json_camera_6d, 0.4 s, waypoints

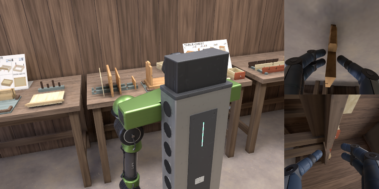R 640 21 1675, 50 -59 63, -19 -78 -59, 40, tips 0 -29 145, 12 28 146, -12 28 147. L -220 983 1189, 1 99 -11, 100 -2 -8, 24, tips 0 20 144, 12 -21 146, -12 -20 146. Base. Camera 1489, -5 -91 -41
{"right": {"position": [0.640, 0.021, 1.675], "rotation": [-0.845, -0.178, 0.505, -0.188, -0.784, -0.591], "gripper": 0.040, "thumb": [0.000, -0.029, 0.145], "index": [0.012, 0.028, 0.146], "middle": [-0.012, 0.028, 0.147]}, "left": {"position": [-0.220, 0.983, 1.189], "rotation": [0.083, 0.106, 0.991, 0.997, -0.019, -0.081], "gripper": 0.024, "thumb": [0.000, 0.020, 0.144], "index": [0.012, -0.021, 0.146], "middle": [-0.012, -0.020, 0.146]}, "base": [0.000, 0.000, 0.000]}

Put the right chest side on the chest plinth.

{"right": {"position": [0.640, 0.021, 1.676], "rotation": [-0.844, -0.178, 0.505, -0.188, -0.785, -0.591], "gripper": 0.040, "thumb": [0.000, -0.029, 0.145], "index": [0.012, 0.028, 0.146], "middle": [-0.012, 0.028, 0.147]}, "left": {"position": [-0.219, 1.018, 1.197], "rotation": [0.093, 0.098, 0.991, 0.996, -0.018, -0.092], "gripper": 0.020, "thumb": [0.000, 0.019, 0.145], "index": [0.012, -0.019, 0.147], "middle": [-0.012, -0.017, 0.147]}, "base": [0.000, -0.001, 0.000]}
